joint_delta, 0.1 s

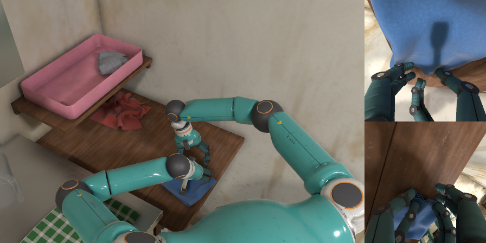R joints 109 21 -97 57 -75 92 -16, 520 -45 847, -20 -28 -94, -27 -90 33, 40, tips 0 -29 146, 12 28 147, -12 28 146. L joints 77 43 -69 117 -139 64 144, 476 -34 843, 44 -43 -79, 65 76 -5, 40, tips 0 29 145, 12 -30 146, -12 -27 147. Torso joints 443. Base. Camera -289 255 1848, 70 -21 -68, -27 -96 2

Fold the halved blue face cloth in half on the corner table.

R498497498496500502498502t500499501i500500500m500500500 L518471478509451565513499t500500500i500500499m500500500 B500500500
